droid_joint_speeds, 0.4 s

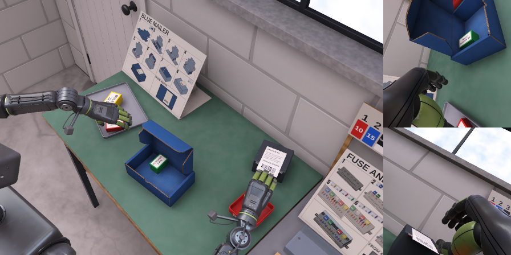R joints 19 37 -7 80 -36 11 75, 652 -366 979, 87 16 -46, 45 8 89, 29, tips 15 25 124, 21 69 125, 4 69 125, -13 69 122, -27 71 109. L joints 66 58 -70 108 70 -49 -19, 533 197 960, 35 11 -93, -46 89 -7, 91, tips 15 6 125, 21 -100 125, 3 -99 125, -13 -100 122, -27 -96 106. Torso joints 435. Base. Camera 18 -572 2012, 50 39 -77, 61 -79 0

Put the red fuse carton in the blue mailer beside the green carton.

[0.00, 0.01, -0.01, 0.01, 0.00, -0.01, 0.01, 0.70, 0.000, 0.000, 0.000, 0.000, 0.000, 0.000, 0.000, 0.000, 0.000, 0.000, 0.000, 0.000, 0.000, 0.000, 0.000, 0.09, -0.10, -0.06, -0.62, 0.19, -0.14, 0.32, 0.06, 0.000, 0.000, 0.000, 0.000, 0.000, 0.000, 0.000, 0.000, 0.000, 0.000, 0.000, 0.000, 0.000, 0.000, 0.000, -0.003, 0.000, 0.000, 0.000]
